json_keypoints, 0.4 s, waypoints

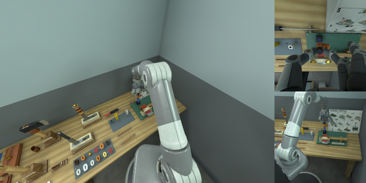R 662 221 200, 2 -3 -100, 61 -79 4, 18, tips 0 -23 175, 30 95 176, 0 18 178, -30 97 176. Base. Camera 19 165 916, 68 7 -73, 10 -99 0
{"arm": {"points": [659.4, 225.3, 319.7, 650.6, 236.4, 199.1, 673.4, 206.5, 200.5], "thumb": [0.0, -22.9, 175.5], "index": [30.3, 94.6, 176.1], "middle": [0.0, 18.0, 177.6], "ring": [-30.3, 96.7, 175.8]}, "base": [0.0, 0.0, 0.000]}

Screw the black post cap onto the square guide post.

{"arm": {"points": [658.7, 224.2, 318.1, 652.8, 228.0, 197.8, 672.0, 214.6, 198.7], "thumb": [0.0, -17.7, 173.7], "index": [30.3, 95.4, 175.9], "middle": [0.0, 9.8, 174.9], "ring": [-30.3, 95.3, 176.3]}}
